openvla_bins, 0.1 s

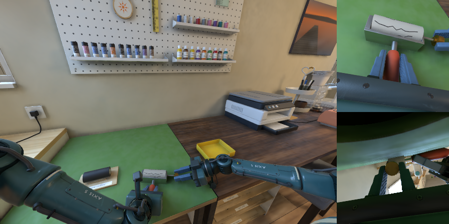R 40 284 504, -92 34 20, -7 37 -93, 25. L -67 313 453, 9 25 96, 100 1 -9, 27. Base. Camera 1233, 0 -93 -36

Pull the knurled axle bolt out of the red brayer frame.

140 128 127 128 128 128 0 128 128 128 128 128 128 0 128 128 128
